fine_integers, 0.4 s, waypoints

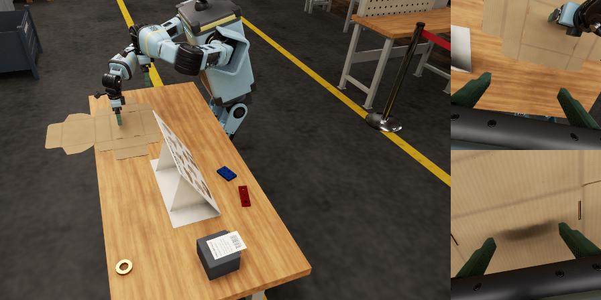R 538 66 841, 0 -1 -100, -1 -100 1, 104. L 390 200 1114, 0 -7 -100, 0 -100 7, 110. Base. Camera 532 1650 1810, -28 -74 -62, -94 33 3
53831,6557,84126,31318,-135,-59,10400,38955,20020,111448,30719,-57,19,11000,0,0,0

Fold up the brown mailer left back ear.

53920,6449,81435,31317,-135,-55,10400,40279,19890,109800,30709,-66,27,11000,-32,12,-1
